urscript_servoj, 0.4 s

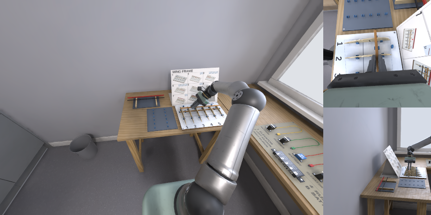R joints 45 53 29 72 11 74 61, 603 -182 916, 3 59 -81, 100 0 3, 7. Torso joints 484. Base. Camera 14 140 1500, 72 -9 -69, -12 -99 0
servoj([0.7940, 0.9188, 0.5027, 1.2607, 0.1955, 1.2842, 1.0623])
rq_move(239)
set_torso([0.484])
set_base([0.000, 0.000, 0.0000])

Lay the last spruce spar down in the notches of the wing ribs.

servoj([0.7928, 0.9221, 0.5007, 1.2611, 0.1946, 1.2804, 1.0612])
rq_move(255)
